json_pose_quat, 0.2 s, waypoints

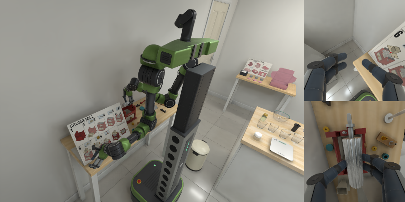R 438 58 189, 0 -2 -100, -100 1 0, 28, tips 0 -23 145, 12 22 146, -12 23 146. L 171 593 123, 41 50 -77, 78 -63 0, 32, tips 0 25 145, 12 -24 146, -12 -24 147. Base. Camera -421 886 981, 49 -69 -53, -76 -64 11
{"right": {"position": [0.438, 0.058, 0.189], "rotation": [0.007, 0.703, -0.711, 0.008], "gripper": 0.028, "thumb": [0.000, -0.023, 0.145], "index": [0.012, 0.022, 0.146], "middle": [-0.012, 0.023, 0.146]}, "left": {"position": [0.171, 0.593, 0.123], "rotation": [0.146, -0.849, -0.403, -0.309], "gripper": 0.032, "thumb": [0.000, 0.025, 0.145], "index": [0.012, -0.024, 0.146], "middle": [-0.012, -0.024, 0.147]}, "base": [0.000, 0.000, 0.000]}

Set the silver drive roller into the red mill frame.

{"right": {"position": [0.437, 0.061, 0.177], "rotation": [0.007, 0.707, -0.707, 0.009], "gripper": 0.013, "thumb": [0.000, 0.001, 0.135], "index": [0.012, 0.000, 0.137], "middle": [-0.012, 0.001, 0.138]}, "left": {"rotation": [0.147, -0.849, -0.403, -0.309], "index": [0.012, -0.025, 0.146]}}
